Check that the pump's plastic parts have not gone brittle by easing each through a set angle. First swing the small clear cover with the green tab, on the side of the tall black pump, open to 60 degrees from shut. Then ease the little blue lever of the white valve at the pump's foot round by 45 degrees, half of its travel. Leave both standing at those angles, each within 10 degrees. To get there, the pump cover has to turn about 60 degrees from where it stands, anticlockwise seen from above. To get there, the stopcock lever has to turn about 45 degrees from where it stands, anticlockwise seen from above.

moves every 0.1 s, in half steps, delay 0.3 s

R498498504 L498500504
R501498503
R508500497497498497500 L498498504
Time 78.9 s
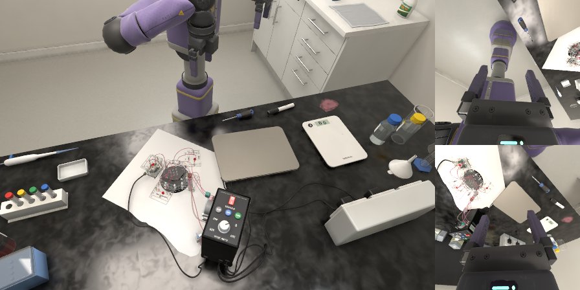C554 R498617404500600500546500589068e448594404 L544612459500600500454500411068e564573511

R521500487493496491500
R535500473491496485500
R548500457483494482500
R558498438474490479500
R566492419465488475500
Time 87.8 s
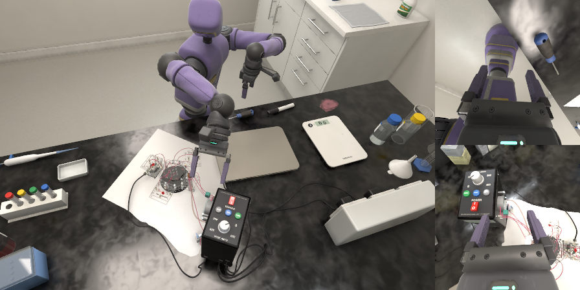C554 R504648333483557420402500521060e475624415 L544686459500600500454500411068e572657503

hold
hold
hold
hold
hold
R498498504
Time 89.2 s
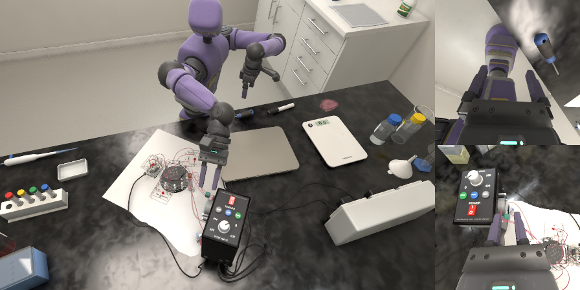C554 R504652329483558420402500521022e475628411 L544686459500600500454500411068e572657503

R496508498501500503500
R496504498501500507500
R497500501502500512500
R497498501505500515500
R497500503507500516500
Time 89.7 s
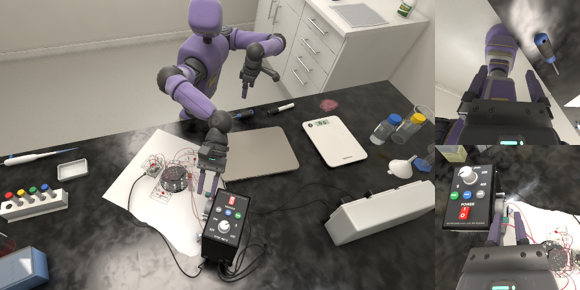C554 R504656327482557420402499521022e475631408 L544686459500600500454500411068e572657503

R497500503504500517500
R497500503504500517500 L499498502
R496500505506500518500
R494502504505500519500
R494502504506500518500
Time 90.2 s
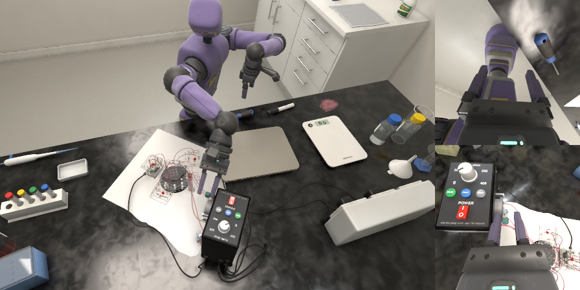C554 R503656327474557422403485521022e479631408 L544686459500600500454500411068e572657503

R496504505505500513500
R497504503
hold
hold
R488502502498492490500
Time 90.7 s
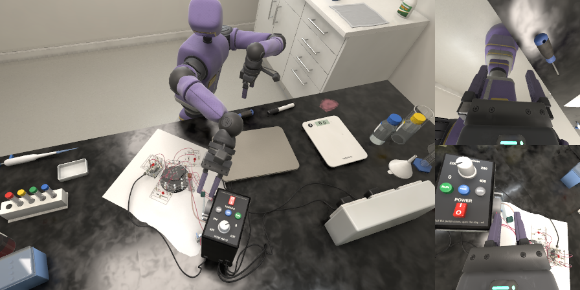C554 R503656327467557425406472519022e483631408 L544686459500600500454500411068e572657503

R481502503495480481500
R477500503495476476500
R478498506495478476500
R481498505497478477500
R484500502498476478500
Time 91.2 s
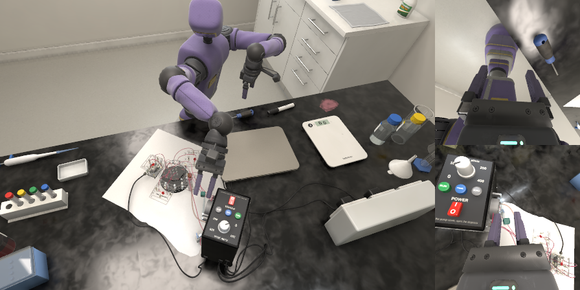C554 R501656326480558421402481511022e476631408 L544686458500600500454500411068e572657503

R482500497500474485500
R479498493499472493500
R481498494499474497500
R484498496500476500500
R488498497500482500500
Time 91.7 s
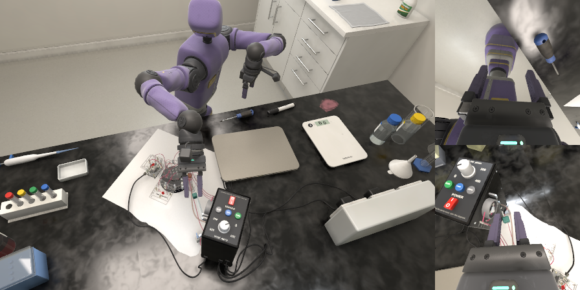C554 R496657326508558419401499490022e458637409 L544686459500600500454500411068e572657504

R492498499498488499500
hold
R497498503500498500500
hold
R498500506
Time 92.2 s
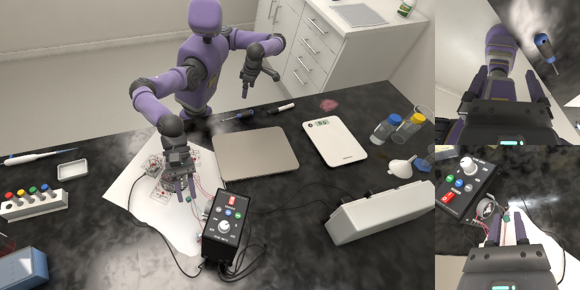C554 R493657324525557422405501470022e452643408 L544686459500600500454500411068e572657504

hold
hold
R493484517
R487472527
R475478513500490500500
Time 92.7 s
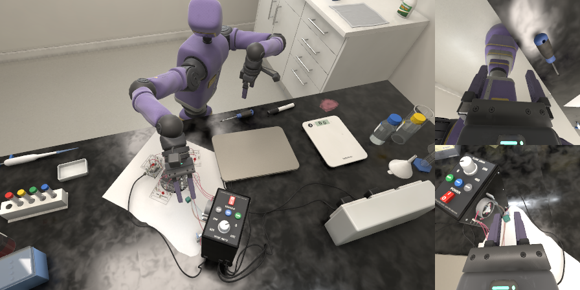C554 R492657324526557422405501469022e452644408 L544686459500600500454500411068e572657504

R465494490498480499500
R462512471498474499500
R463526465498472499500
R475546470496476498500
R492564477496482498500
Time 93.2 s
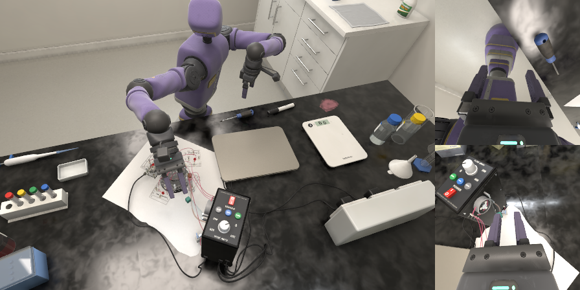C554 R486653324534556425409501459022e449645409 L544686459500600500454500411068e572657504

R504576480496488500500
R509582482494490498500
R512584486496488498500
R512580488496488498500
R518564494499490497500
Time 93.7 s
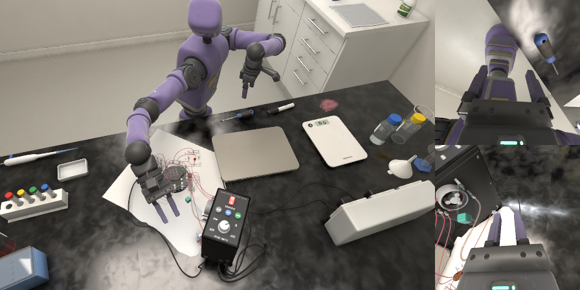C554 R483670314549554431418501443022e454658402 L544686459500600500454500411068e572657504

R524542504501492498500
R533524514503492497500
R540512519503490497500
R541506521503490497500
R537506520504492495500
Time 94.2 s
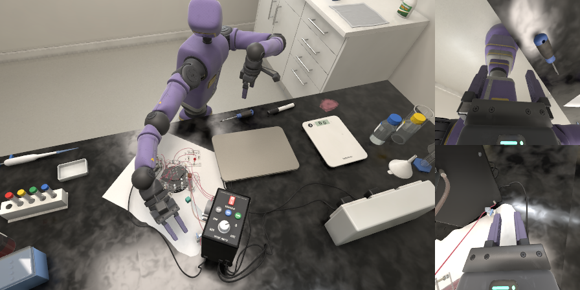C554 R489687311557551436424502435022e461668398 L544686459500600500454500411068e572657504

R520502515
R506498511
hold
hold
hold
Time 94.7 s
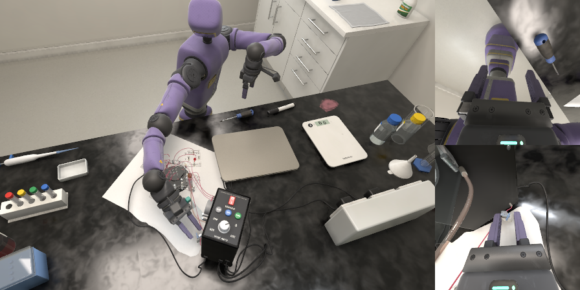C554 R498689313563552441429507430022e463670397 L544686459500600500454500411068e572657504

hold
R505502504506510492500
R513504501512520486500
R511504500511518489500
R508504501507510494500
R506506500
R506506502500502500500
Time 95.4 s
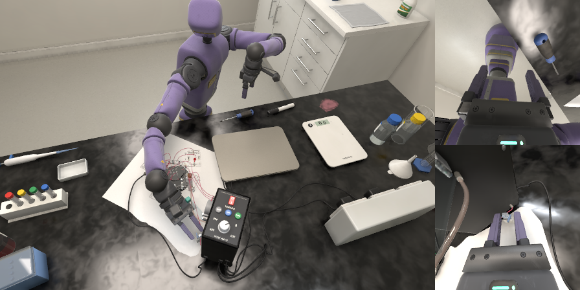C554 R500690313561551439424514436022e463671397 L544686459500600500454500411068e572657504

R503502503
hold
hold
hold
hold
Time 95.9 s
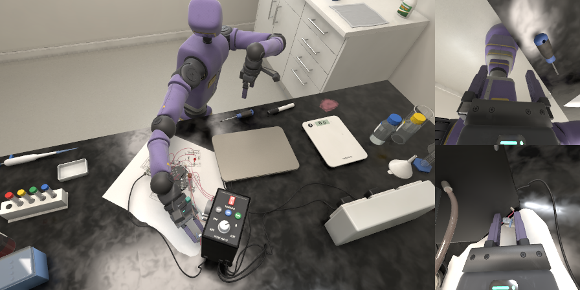C554 R501691311559551438422518440022e467672397 L544686459500600500454500411068e572657504

R501498509
R502498510
hold
hold
R501498509500500500478
hold
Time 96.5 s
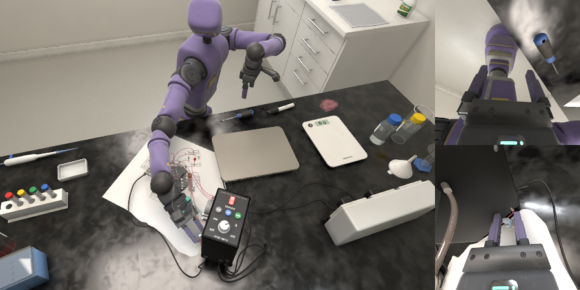C554 R501691311559551438422518440022e466672397 L544686459500600500454500411068e572657504

hold
hold
hold
R499502508
hold
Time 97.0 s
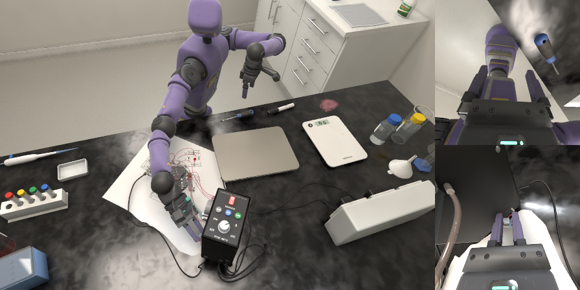C554 R502691311559551438422518440014e467672397 L544686459500600500454500411068e572657504

hold
R489498506498506504500
R485496509496512505500
R485496511495516507500
R485496511495518507500
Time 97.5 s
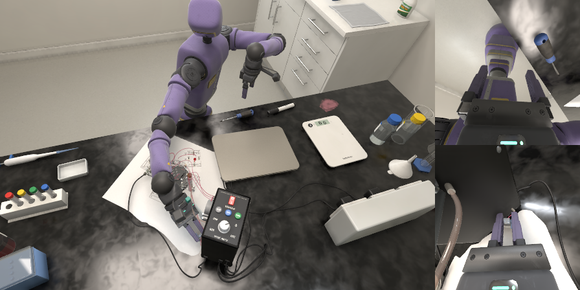C554 R502691311559551437422518440014e467672397 L544686459500600500454500411068e572657504

R485496511496516505500
R486498512496512505500
R488498512497508503500
hold
hold
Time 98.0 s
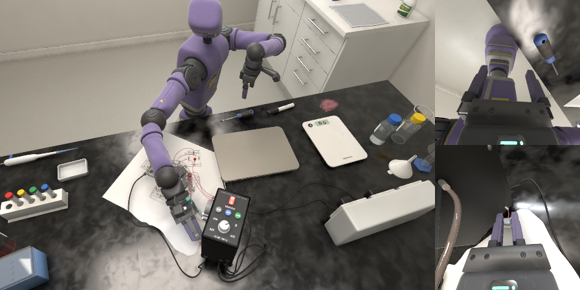C554 R499691311546552428413511452014e458666399 L544686459500600500454500411068e572657504

hold
hold
hold
R495498507502500501510
R495498507502500501508
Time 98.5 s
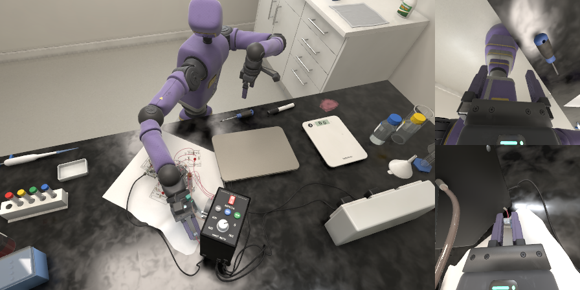C554 R498691312543551426411509455014e456664400 L544686459500600500454500411068e572657504

hold
hold
hold
R497498507
R497496507
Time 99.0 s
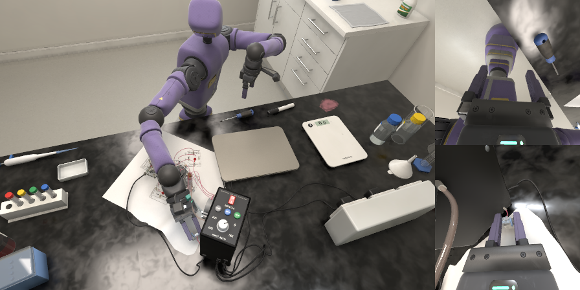C554 R498691312543552426411509455022e457664400 L544686459500600500454500411068e572657504

R496494509
R495492511497494501500
R495492513497486503500
R493494512496478505500
R495498511495472507500
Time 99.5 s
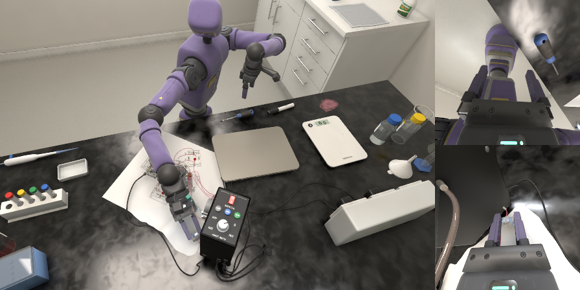C554 R498691312543552426411509455022e456663400 L544686459500600500454500411068e572657504

R497498512493468506500
R497498512493468506500
R497498512495476507500
hold
hold
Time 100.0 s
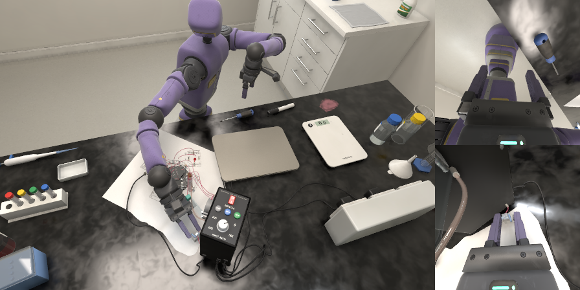C554 R497690313556551435423503436022e457665400 L544686459500600500454500411068e572657504

R499498508498500499500
hold
R499498508500500500500
hold
hold
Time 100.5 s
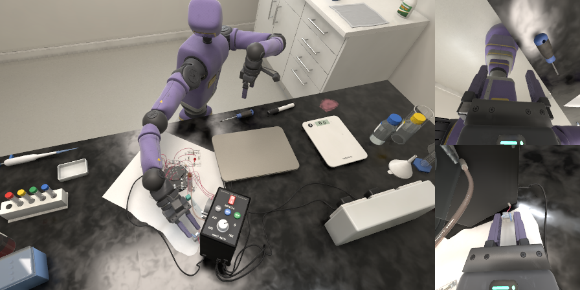C554 R497690314562551440431500428022e459668399 L544686459500600500454500411068e572657504

hold
R500500504
R506504500
R509506499
R508504501
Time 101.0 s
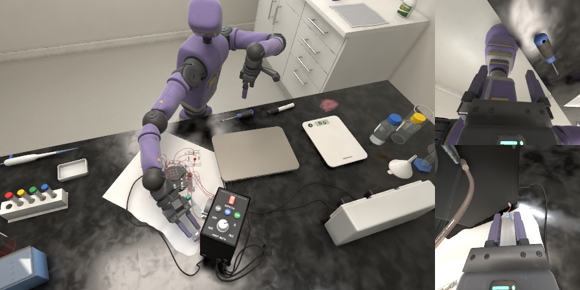C554 R497690314562551440431500428022e459668399 L544686459500600500454500411068e572657504

R506502502
R503502503
R502502505
hold
hold
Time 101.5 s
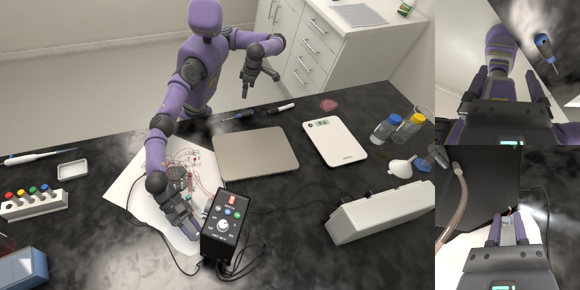C554 R499691312562551441431500428022e465671397 L544686459500600500454500411068e572657504

R499500508500500500491
hold
hold
hold
R500500506500500500496
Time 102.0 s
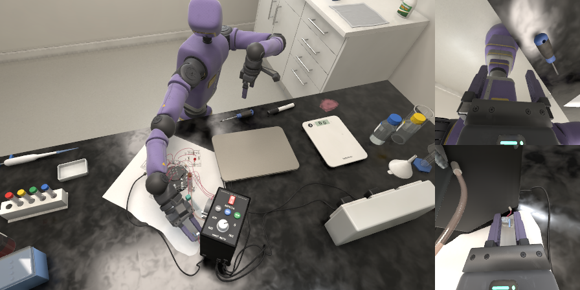C554 R499691312562551440431500428022e466671397 L544686459500600500454500411068e572657504

hold
hold
R496498505500508500500
R494498504501516498500
R495498507503520497500
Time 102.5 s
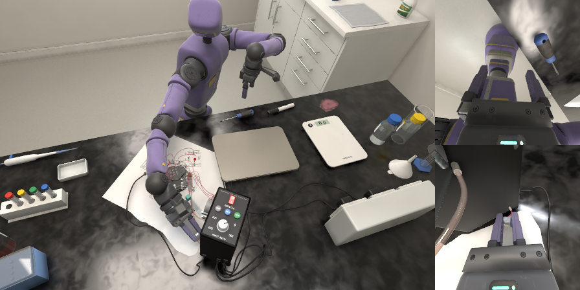C554 R499691312562551441431500428014e466671397 L544686459500600500454500411068e572657504

R495498507504524495500
R493498506502522494500
R493500506502516496500
R495500507501510498500
hold
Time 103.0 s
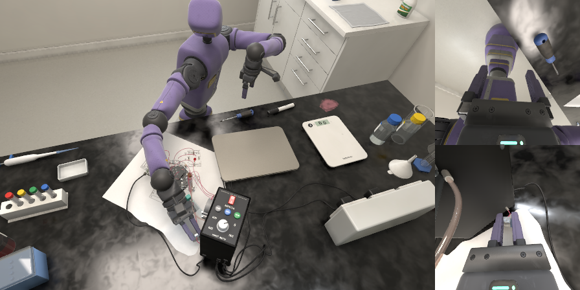C554 R498691311552551432419504441014e460668399 L544686459500600500454500411068e572657504

hold
hold
hold
hold
R498500506502508501500
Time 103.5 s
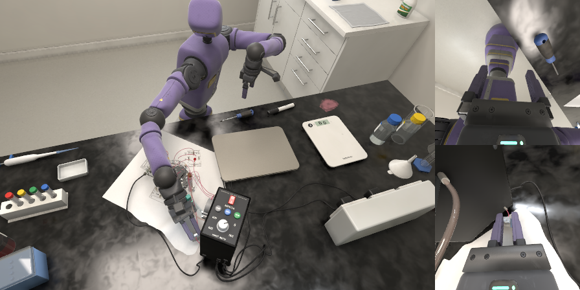C554 R498691312549551429416505446014e457666399 L544686459500600500454500411068e572657504

R498500506502514501500
hold
R498500506500502500500
hold
hold
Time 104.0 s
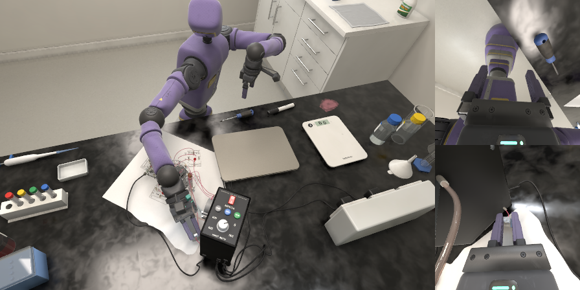C554 R498691311544551426413505451014e457666400 L544686459500600500454500411068e572657504

hold
hold
hold
R498500506500500500510
R498500506500500500509
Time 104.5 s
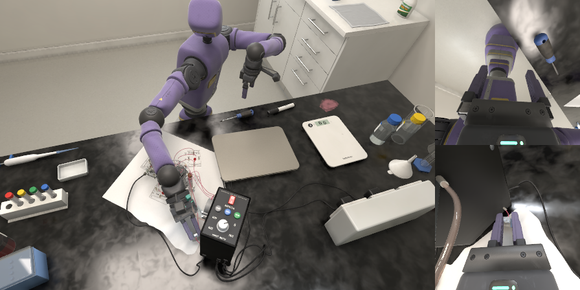C554 R498691311544551426413505452014e457665400 L544686459500600500454500411068e572657504

hold
hold
hold
hold
R498496510
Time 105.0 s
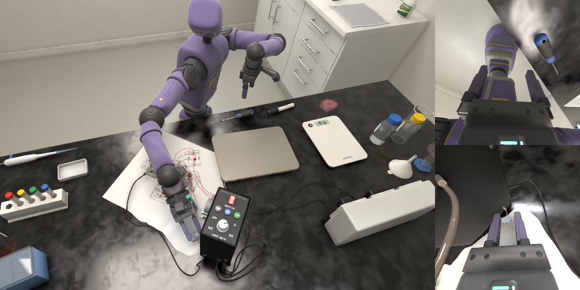C554 R498692311544551426413505452023e457665400 L544686459500600500454500411068e572657504

R495492511
R494490510499496502500
R495492511499490502500
R495496511497484501500
R494496510497478503500
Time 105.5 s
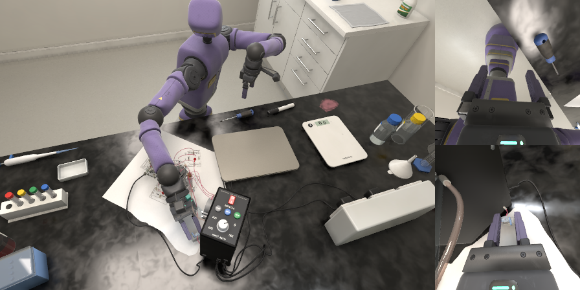C554 R498691312544551426413505451023e456664400 L544686459500600500454500411068e572657504

R493496512496472505500
R495496513496470505500
R497496512497478503500
hold
hold
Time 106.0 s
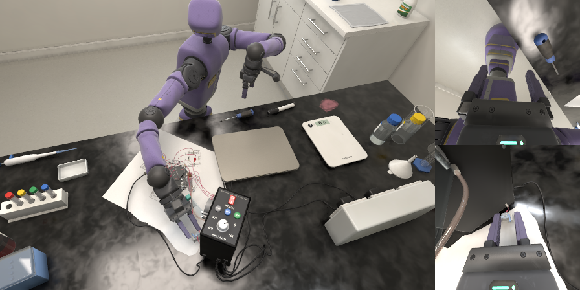C554 R497690313556551435424501435023e456665400 L544686459500600500454500411068e572657504

hold
hold
R497500507
R496500509
hold
hold
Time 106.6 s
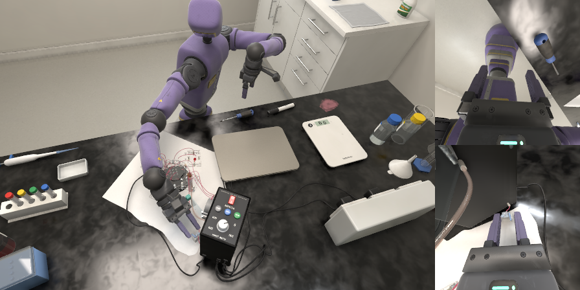C554 R497690314560551439429500430023e458667399 L544686459500600500454500411068e572657504

R499498508
hold
hold
R504500506500496500500
R509502504
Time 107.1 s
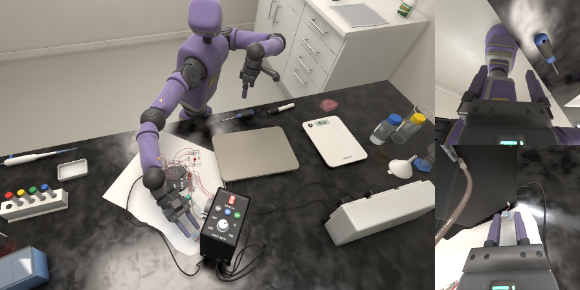C554 R496690314560551439429500430023e458666399 L544686459500600500454500411068e572657504

R510502502500496500500
R510502502498496499500
R509504504
R505502504500498500500
R504502506
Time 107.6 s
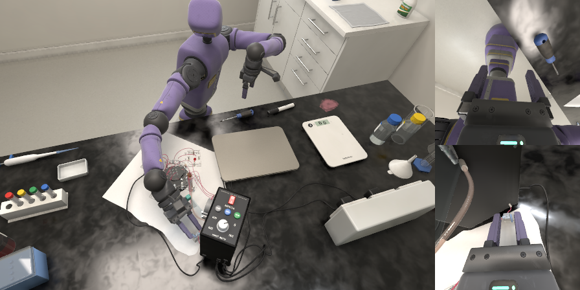C554 R498690313562552441431500428023e461669398 L544686459500600500454500411068e572657504

R506502507
R505500509500498500500
R504498510
R504498512500498500500
R504498512
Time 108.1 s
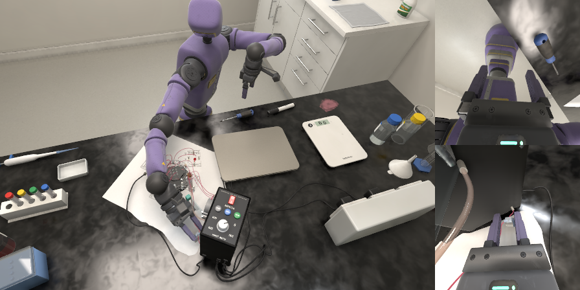C554 R500692313563551442432500427023e465671397 L544686459500600500454500411068e572657504

R502498510498498499500
hold
hold
hold
R498498506
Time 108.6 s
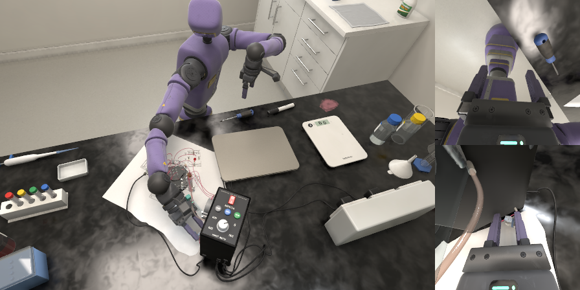C554 R502692313564551443434500425023e465671397 L544686459500600500454500411068e572657504

R500498504
hold
hold
hold
R499498508500500500497
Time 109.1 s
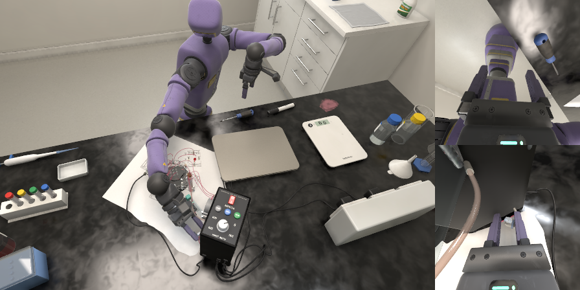C554 R502692313564551443434500425023e466671397 L544686459500600500454500411068e572657504

R499498508500500500496
hold
R499498508500500500497
hold
R499498508500500500497
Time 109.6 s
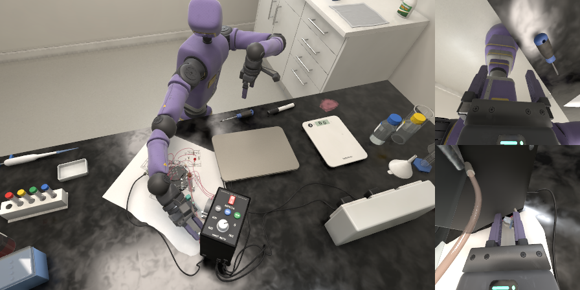C554 R502692313564551443434500425019e467671396 L544686459500600500454500411068e572657504

hold
hold
hold
hold
hold
